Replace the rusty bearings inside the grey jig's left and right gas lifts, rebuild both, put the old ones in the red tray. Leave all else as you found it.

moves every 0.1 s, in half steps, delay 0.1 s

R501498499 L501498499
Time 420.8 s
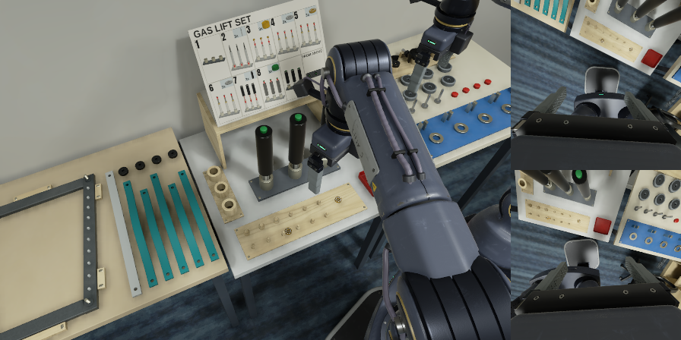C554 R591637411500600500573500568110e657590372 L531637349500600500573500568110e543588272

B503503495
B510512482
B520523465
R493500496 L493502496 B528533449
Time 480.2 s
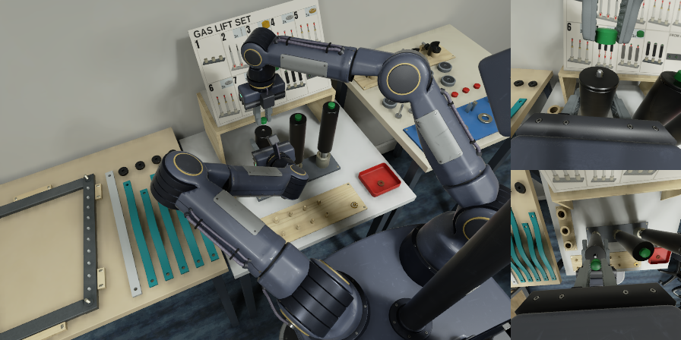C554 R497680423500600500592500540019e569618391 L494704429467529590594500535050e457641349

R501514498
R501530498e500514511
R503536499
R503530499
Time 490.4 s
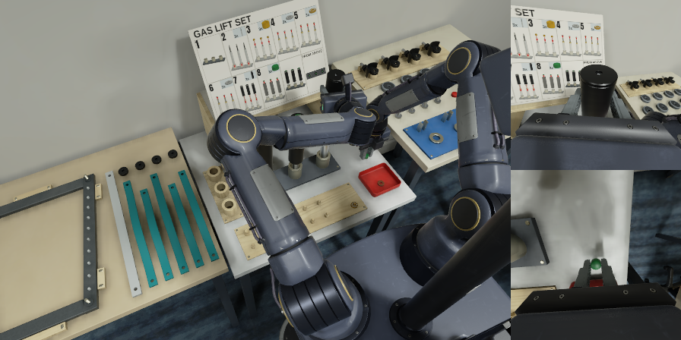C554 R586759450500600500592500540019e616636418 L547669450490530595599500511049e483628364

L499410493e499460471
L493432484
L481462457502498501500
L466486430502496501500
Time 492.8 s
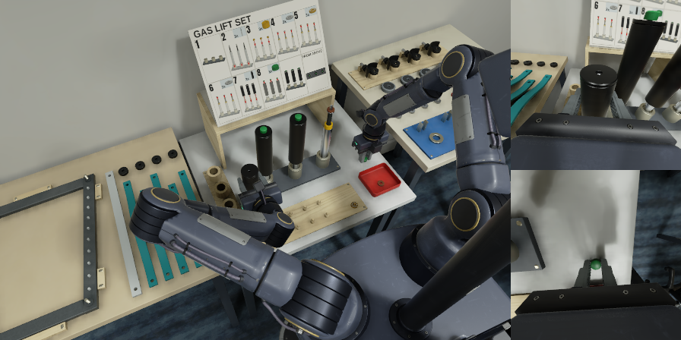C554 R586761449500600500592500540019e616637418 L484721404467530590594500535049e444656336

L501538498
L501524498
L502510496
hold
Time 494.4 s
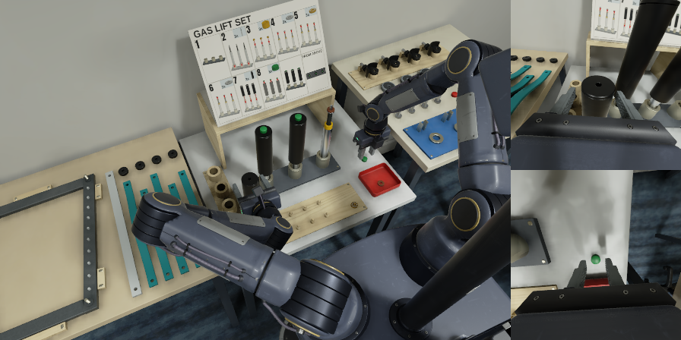C554 R585750450500600500592500540035e618630414 L483720404467530590594500535075e445653335

R486388497 L516430504502502501500
R480386496 L533440509504504502500e513462505
R476390495 L559450520506506502500
R474392494 L583458530508508501500
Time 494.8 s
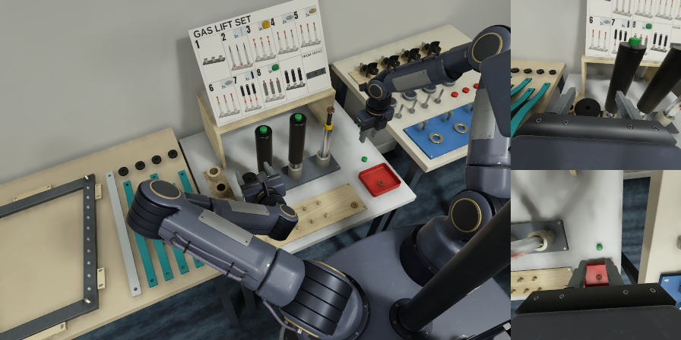C554 R582727449500600500592500540035e621616405 L490707406469527591595500532075e448644337

R470390494 L598464536510510502500
R466392493 L600472537512510503500e549530585
R460392492 L601476539514512503500e555534583
R456398491 L599482538514512503500e563534578
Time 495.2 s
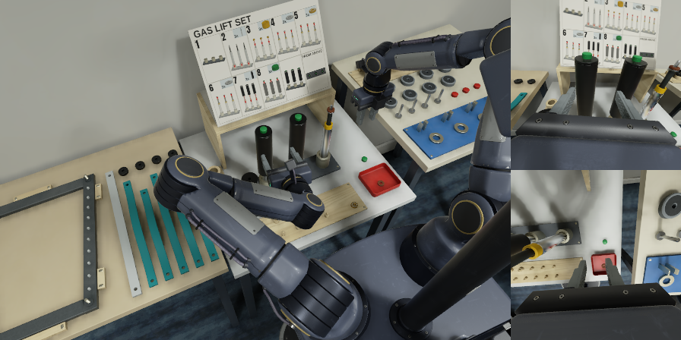C554 R574703448500600500592500540035e621607397 L511701415476519595597499525075e459649355

R444404490 L601484539512512503500e564526572
R433412490 L602486542512512503500e570524566
R424434490 L596488546512512503500e566518555
R416456489 L595490552512512503500e566518549
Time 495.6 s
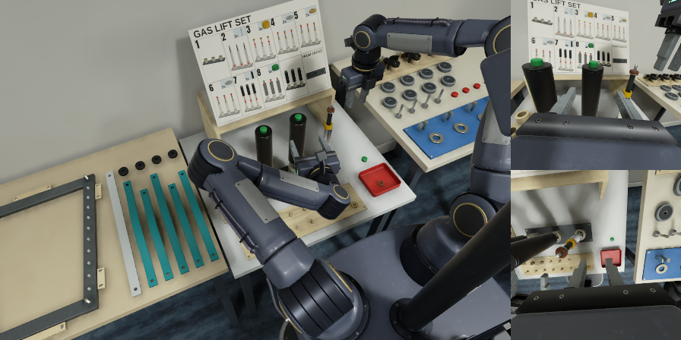C554 R561685446500600500592500540035e615604394 L532698424484511598599500517075e474654369

R419486491 L582490558510510502500e562512539
R437508491 L567492558506508500469e549508527
R464526494 L543492554e533504516
R486534497 L521494550502502501500e512502507
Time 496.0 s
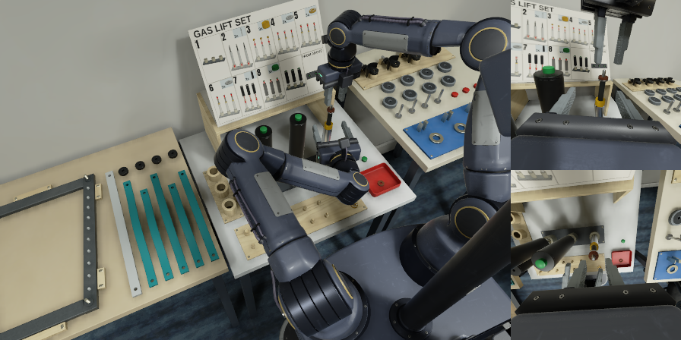C554 R547686445501600500592499540035e606607397 L547696437489505599599500511072e485656376

R498524499 L503496546
R501508498 L495500548
L494500541
L494498530
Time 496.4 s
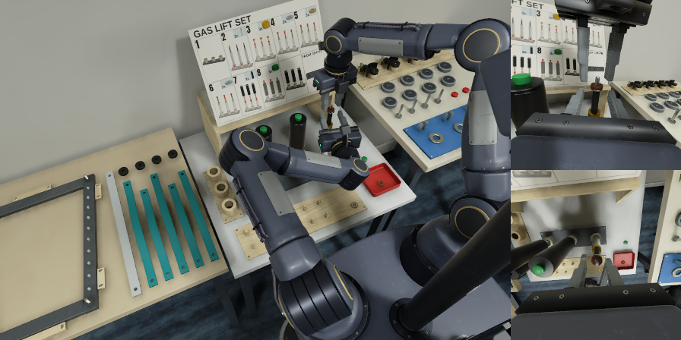C554 R547689445500600500592500540035e606608398 L547696447489505599599500511044e486656377

L498498516
L498498504
hold
hold
hold
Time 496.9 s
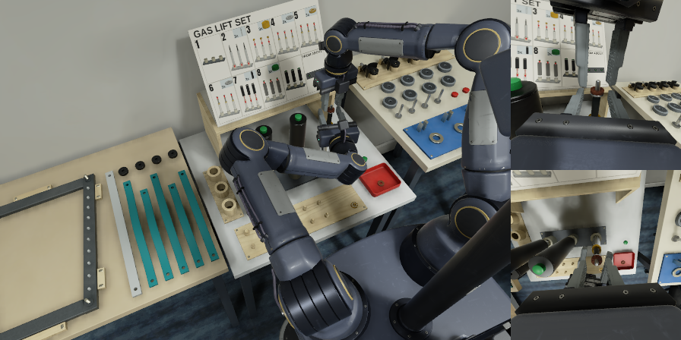C554 R547689445500600500592500540035e606608398 L546696449489505599599500511044e486656377

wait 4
R501506498 L503498499
R503514499 L502498501
R503518499
R500516500
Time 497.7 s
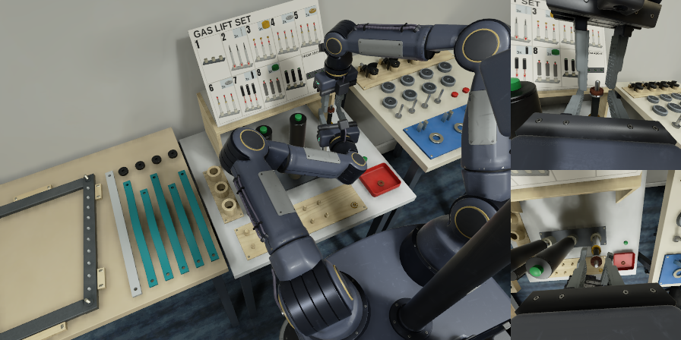C554 R547692445500600500592500540035e606609399 L547696450489505599599500511044e486656377

R501508498
hold
R501498498
hold
R499498497500500500465 L501498498500500500460
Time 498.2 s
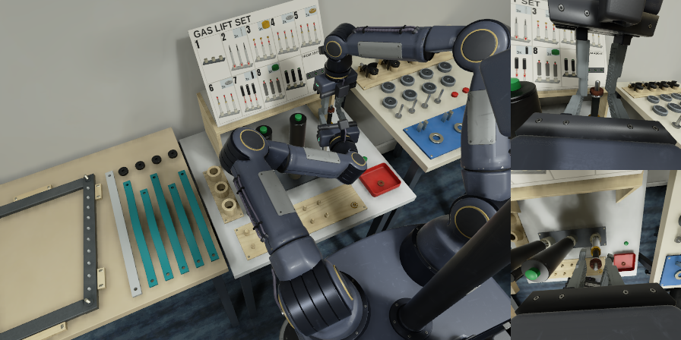C554 R547693445500600500592500540035e605609399 L547696450489505599599500511044e486656377

L501498498500500500460
L501498498500500500460
L499498497500500500460
hold
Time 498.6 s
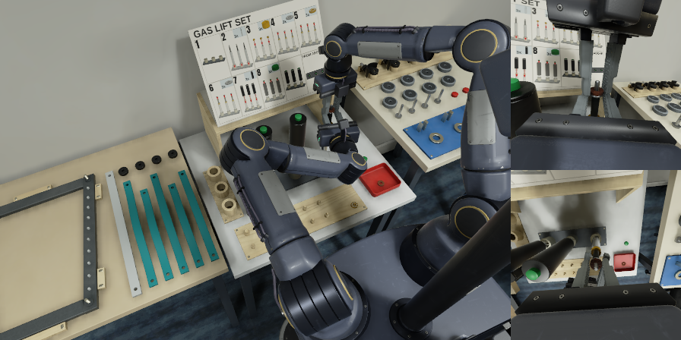C554 R547693445500600500592500540022e605609399 L547696450489505599599500511022e486656377

hold
R501500498
hold
L501498498
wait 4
R493498495502484501500 L493500495
R486498492502462501500 L488502493
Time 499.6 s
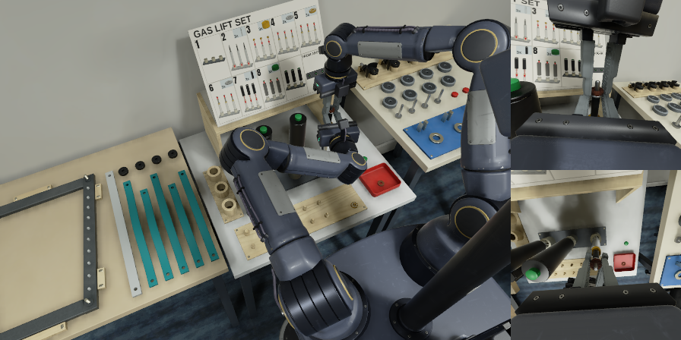C554 R547693445500600500590500543022e605609399 L546696450489505599599500511021e486656376

R488496493500426500500 L488502493
R495494496500398500500
R497490497499384502500e519520521 L497504497
R497488497499382502500e521520522
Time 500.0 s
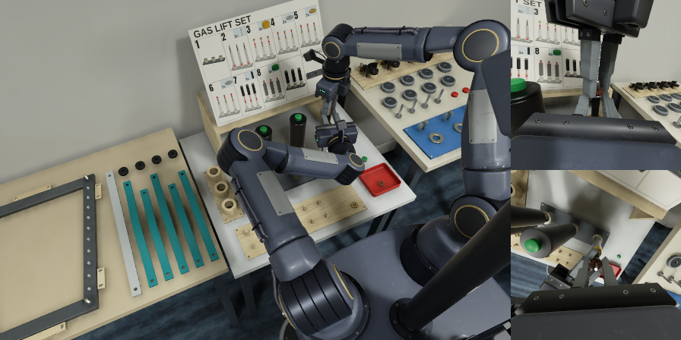C554 R546693444500600500544500590022e608612402 L545696449489505599599500511021e485655376

R497488497500380500500e517518518
R497486497502380501500e514516514
R497486497500382500500e514518514
R497484497499378502500
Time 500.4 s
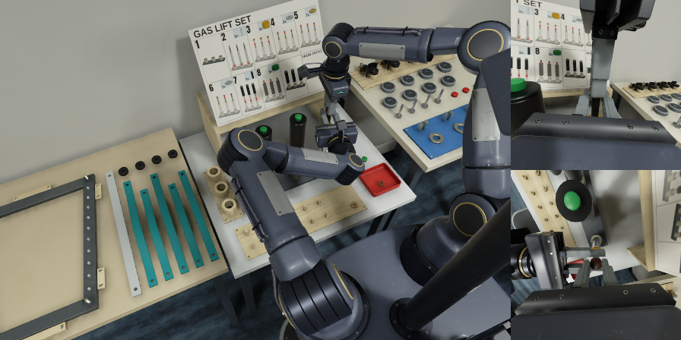C554 R546692444501600500459500591022e611616405 L545696449489504599599500511021e485656376

R497486497499380502500
R497486497501394503500
R496486498502478501500
R497488497500566500500
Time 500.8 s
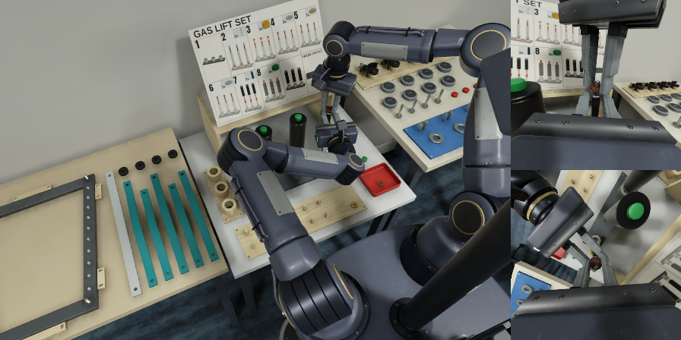C554 R546691444500600500415500552022e613618407 L545696449489504599599500511021e485655376

R497486497500610500500
R497486497500620500500e486484486
R497486497502620501500e488484487
R497486497502620501500
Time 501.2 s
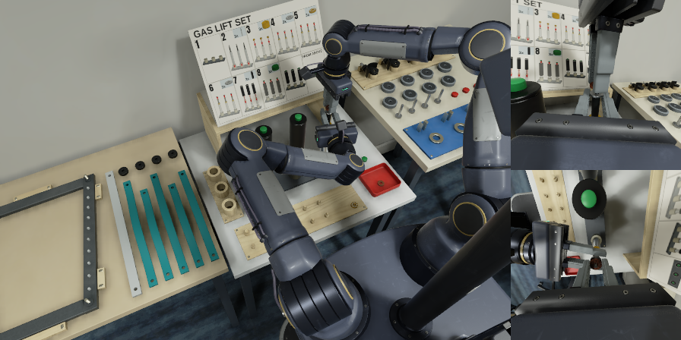C554 R546690444500600500481500598022e611614404 L545696449489504599599500511021e485655376

R497484497500620500500
R497484497500620500500
R498484499500618500500
R499484497501620503500
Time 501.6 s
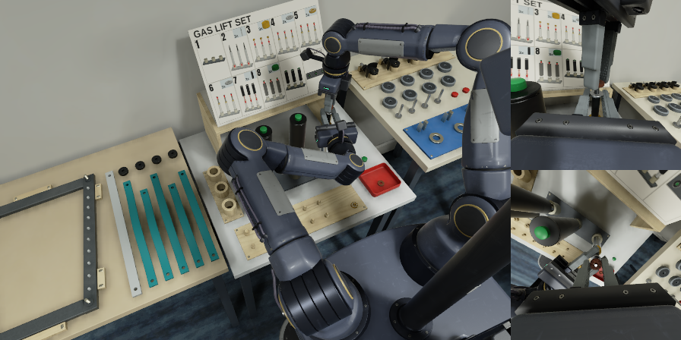C554 R546689444501600500564500577022e607610400 L545696449489504599599500511021e485655376

R497484497501622503500
R497486497500620500500e484490487
R499488497500620500500
R503492499498616499500
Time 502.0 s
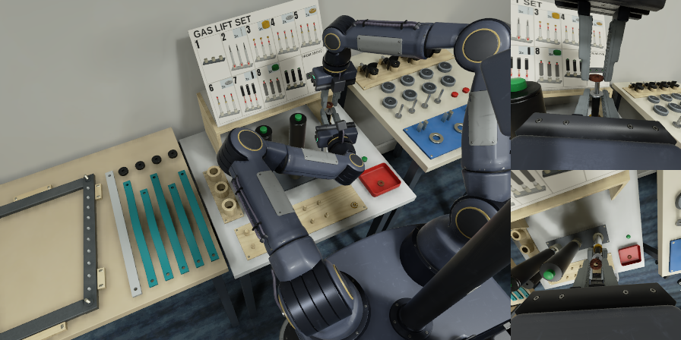C554 R545687444500600500600500500022e604607396 L545696449489504599599500511021e485655376

R501488498500590500500 L504502500
R501484498500554500500 L509500504
R502488496500526500500 L508500501
L504500500
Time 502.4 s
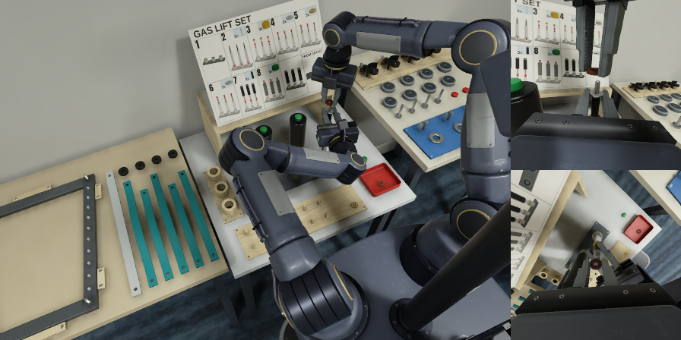C554 R545684444500600500589500455022e602605393 L546696450489505599599500511021e486656377

hold
hold
R526494500500494500500 L501500498500500500540
R553492502500490500500 L499500497500500500540
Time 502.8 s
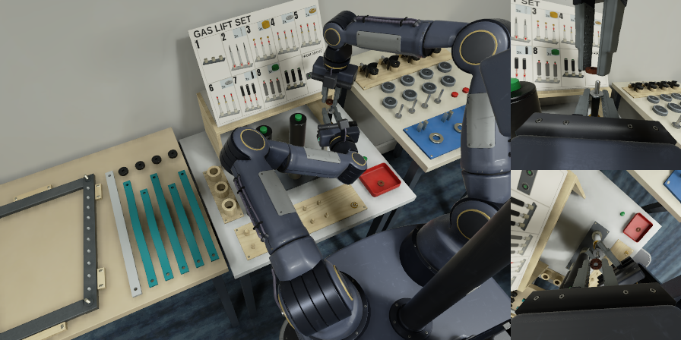C554 R547684444500600500590500456022e603604393 L547696450489505599599500511021e486656377

R579504502500484500500 L502500496500500500540
R589526500500478500500 L501500498500500500540
R590548496501472498500 L501498498500500500537
R584564491501468498500 L500496494
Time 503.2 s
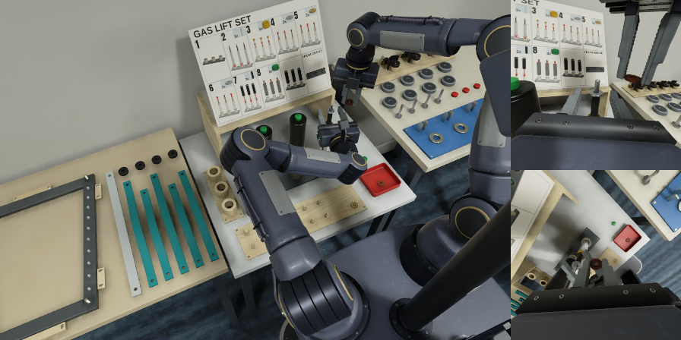C554 R565689445500600500595500470022e614602391 L547697450489505599599500511066e486656377

R574578487500466500500 L502496473e496504498
R567584484500464500500 L503498451e494504498
R558588481500464500500 L498500443e491504496
R553590476500464500500 L486502445
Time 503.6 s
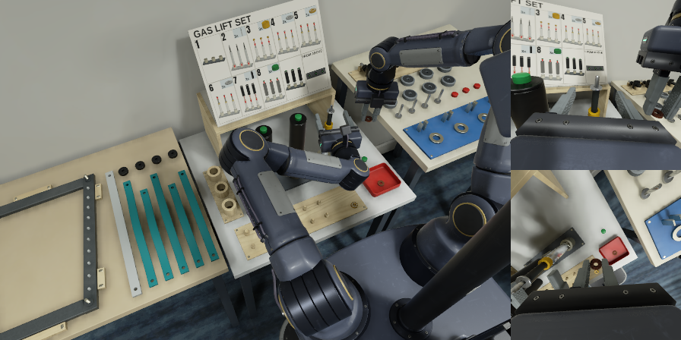C554 R579707442500600500600500495022e621604392 L547696442489505599599500511075e485656376

R548596472500464500500 L468508435496496498500
R541592469501464498500e517530533 L451510426494492498500
R534596464501466498500 L431512422492490499500
R527596461500468500500 L419514430490490498500e435496463
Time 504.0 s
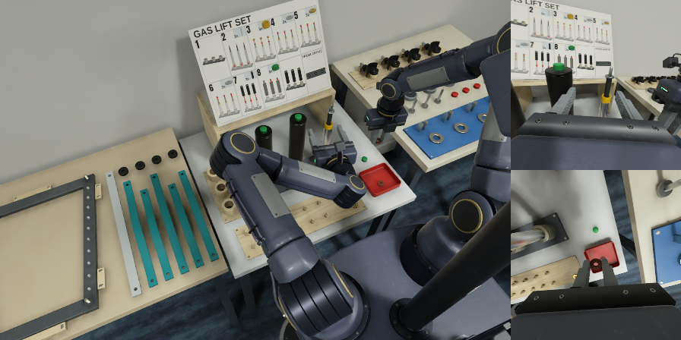C554 R589728436500600500598500522022e625610399 L537699427485509598599500515075e478655372

R520598463500472500500 L409516439488488497500e428494453
R514596467502478501500 L404516445488486497500e427490446
R507580477502486501500 L400516448488486497500
R502554490500492500500 L403516451488488497500
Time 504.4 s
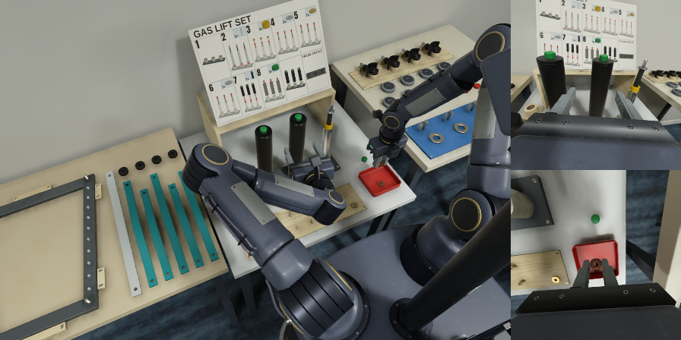C554 R592748430500600500592500538022e621619408 L517702415477519595597499524075e463653361

R502528496500496500500 L402516453488488497500e437474422
L402514453490488498500e440472415
R500498500 L403514452490488498500e445468408
L411514453492492499500
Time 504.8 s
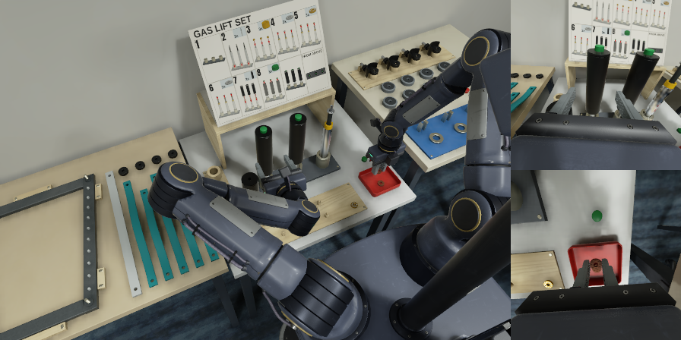C554 R592752429500600500592500540022e620622410 L497706405469526591595500532075e451646343

L428510460494494498500
L450508469496496498500
L475504483
hold
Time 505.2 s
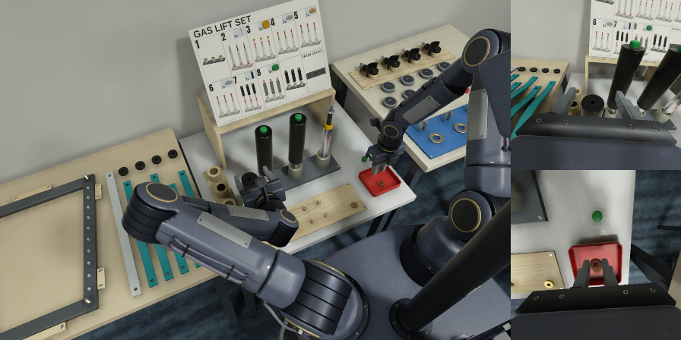C554 R592751429500600500592500540022e620622410 L485708399467530590594500535075e446641331

L501498498
hold
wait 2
R500514500 L498522504
R500530500 L496550509
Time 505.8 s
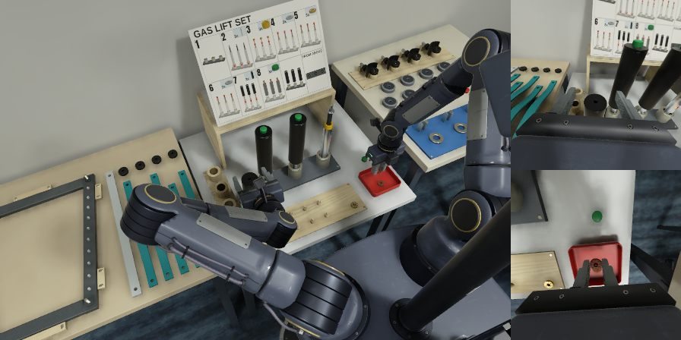C554 R592752430500600500592500540022e619623410 L485708399467529590594500535075e446643331

R500536500 L493574517e489580526
R501530498 L495584517e493586527
R501524498 L497574514e496574520
R501518498 L496554509
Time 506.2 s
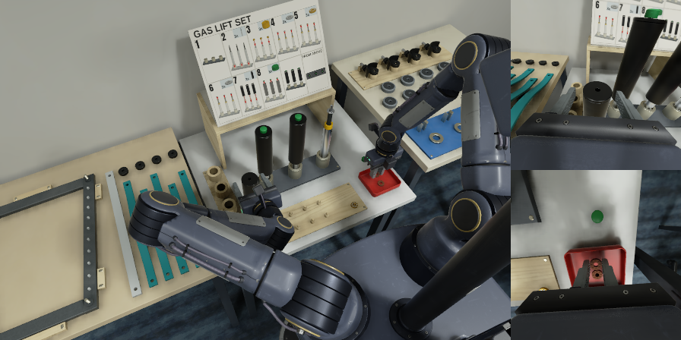C554 R592759430500600500592500540022e616628414 L484724403467529590594500535075e444659337

R501508498 L498526504
hold
L501498498
hold
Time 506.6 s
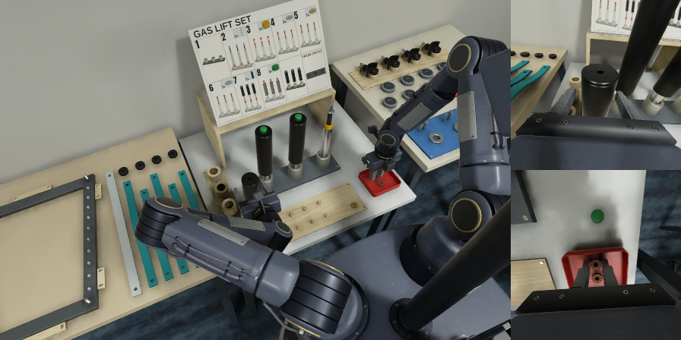C554 R592761430500600500592500540022e616629414 L483729404467529590594500535075e444662337

R501500498500500500513 L501498498500500500460
L501498498500500500460
L501498498500500500460
hold
L501500498500500500460
L500500500500500500460
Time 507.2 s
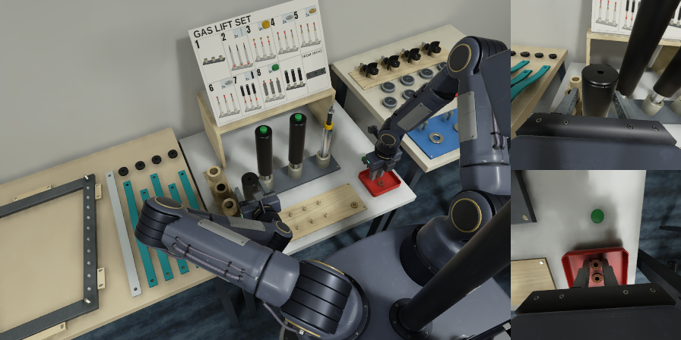C554 R592761430500600500592500540022e616629414 L483729403467530590594500535051e444662337

L500500500500500500490
L501500498500500500490
L501500498500500500490
hold
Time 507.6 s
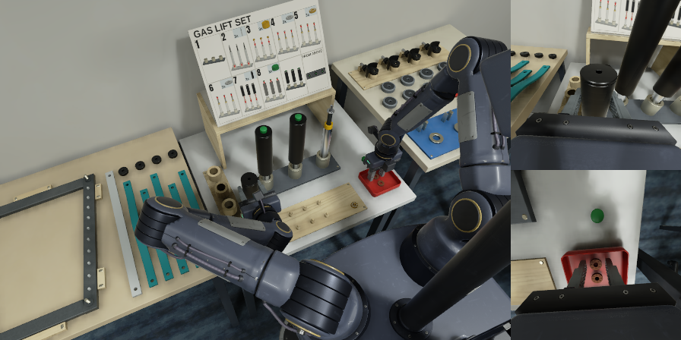C554 R592761430500600500592500540035e616629414 L483729404467529590594500535049e444662337

R501494498 L501496498
R501476498 L501482498
R499456497 L501462498
R492454488 L501442498
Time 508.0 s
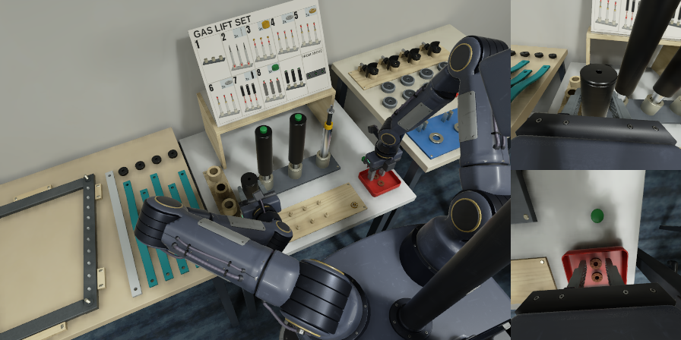C554 R592758430500600500592500540035e617625412 L483727404467530589594500535049e444659337

R481468473 L501434498
R461480452 L494434500502498501500
R446486432 L483440499502496501500e502444468
R437492422 L460440498502492501500e504436454
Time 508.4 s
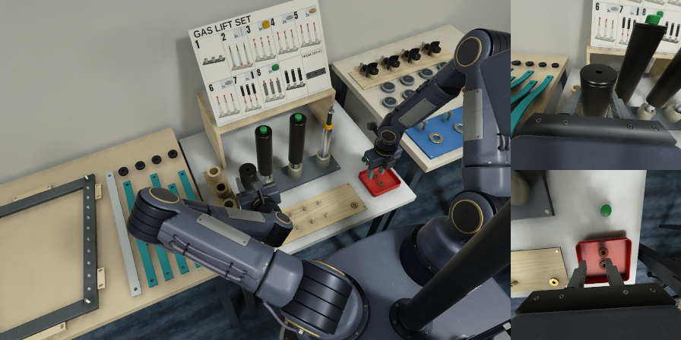C554 R586751422500600500592500540035e609619408 L482714404466530589593500536049e445645332

R436494419 L438434498502486501500
R441496422 L425428499502482501500
R448500431 L420426500502478501500
R463508452 L418424499502474501500
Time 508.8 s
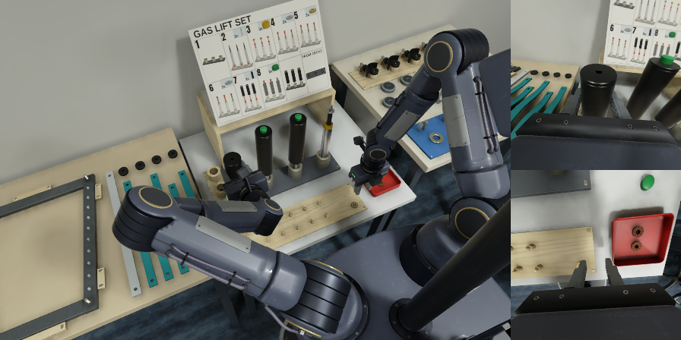C554 R573750406500600500592500540035e589616401 L469701404457530585589500545049e449627320

R480514475 L416426498502472501500e537430452
R496512490 L416426498501472503500e536440454
L417424496501474503500e539444458
L419424497502478501500e539448462
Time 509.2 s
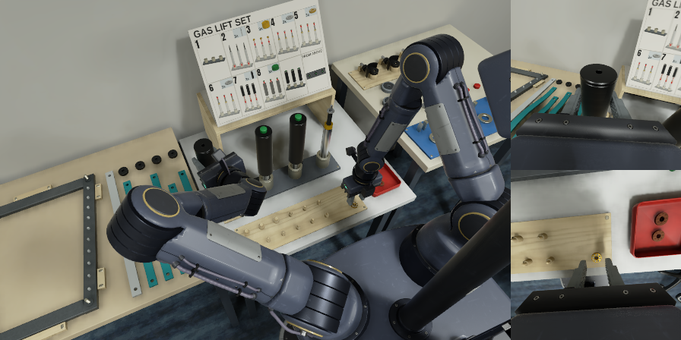C554 R569753401500600500592500540035e583617399 L451686404441529575578500562049e457613310

L424430497500480500500e537458468
L440444499500486500500
L461458499502492501500
L479476498
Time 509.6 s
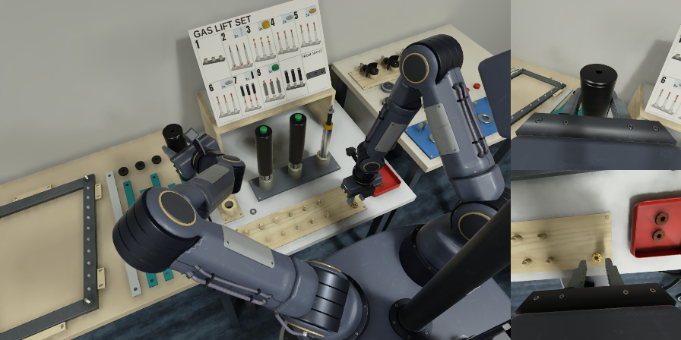C554 R569753401500600500592500540035e583617400 L436673403432530567570500571049e464606304

L494490498
hold
hold
hold
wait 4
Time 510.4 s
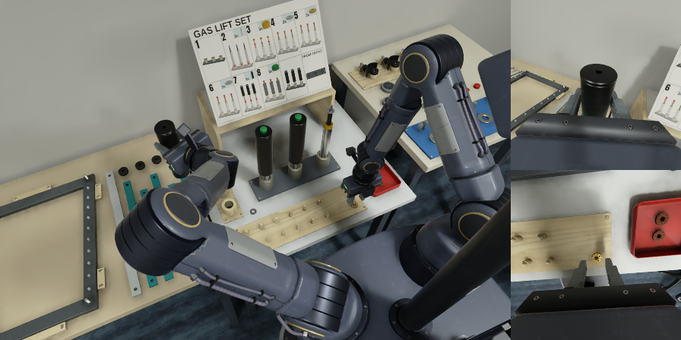C554 R569753401500600500592500540035e583617400 L434672403431529566569500572049e464605304

R503500499 L504496500
hold
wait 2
R502516501
R504532502
